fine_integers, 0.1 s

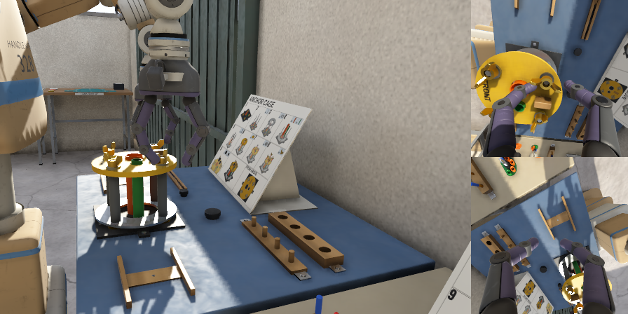R 307 -299 222, 0 0 -100, -87 50 0, 35, tips 0 -26 146, 0 26 146. L 359 54 178, 1 0 -100, 98 19 1, 45, tips 0 33 146, 0 -29 146. Base. Camera 163 -864 367, 40 88 -24, 91 -41 3
30731,-29854,22239,-15670,27190,-2,3531,0,-2632,14552,0,2559,14632,35888,5393,17771,19989,24150,73,4524,0,3261,14612,0,-2923,14641,0,0,0

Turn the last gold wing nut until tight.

30733,-29842,22214,-15669,27197,-10,3571,0,-2639,14550,0,2549,14636,37142,7908,17682,20034,24194,71,5026,0,3269,14610,0,-3358,14717,-4,0,1
